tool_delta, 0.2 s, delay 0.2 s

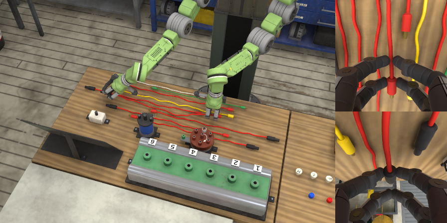R -318 1369 1184, -68 71 20, -28 0 -96, 12, tips 18 -15 145, 18 13 145, -18 5 145, -18 -4 145. L 175 1379 1042, 1 100 0, 28 0 96, 2, tips 18 9 146, 18 -9 145, -18 -11 146, -18 14 146. Base. Camera 2252, -2 79 61, 100 2 0

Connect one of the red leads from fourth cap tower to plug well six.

R493499484500501501488t500521490i500471485m500471481r500529481 L500500484501502498498t500478488i500531481m500532481r500466481 B500500500
